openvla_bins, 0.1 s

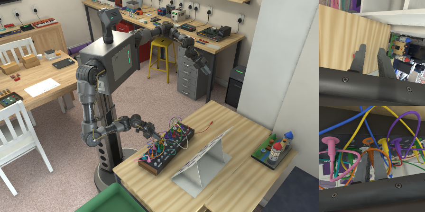R -3 220 1692, 72 58 38, 12 -64 75, 10. L 379 -261 1922, 66 73 20, 45 -17 -88, 24. Base. Camera 2115, -2 -79 -62

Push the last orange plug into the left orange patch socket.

128 129 129 128 128 128 0 128 128 128 128 128 128 56 128 128 128
